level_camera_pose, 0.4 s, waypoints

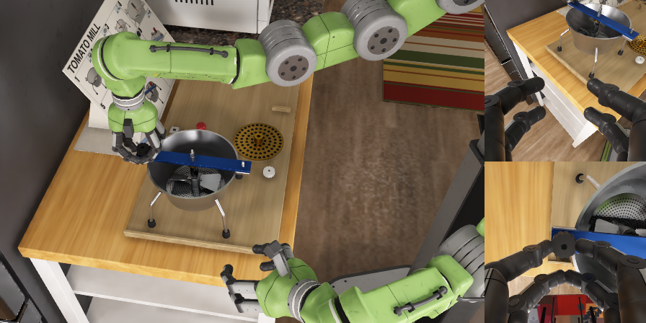R -209 826 734, 0 100 0, 100 0 -3, 21, tips 18 -19 147, 18 18 146, -18 5 142, -18 -6 143. L 12 781 437, -51 58 64, 78 0 62, 44, tips 18 30 146, 18 -30 146, -18 -30 146, -18 30 146. Base. Camera 1003, 0 76 65, 100 0 0
R448706433500600500600500497021t500500500i500500500m500500500r500500500 L503695359449558564578500562044t500500500i500500500m500500500r500500500 B500500500

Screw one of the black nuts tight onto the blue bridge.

R444706435500600500560500420006t500519492i500474488m500485492r500515492 L503695359449558564578500562045t500501500i500500501m500500501r500500501
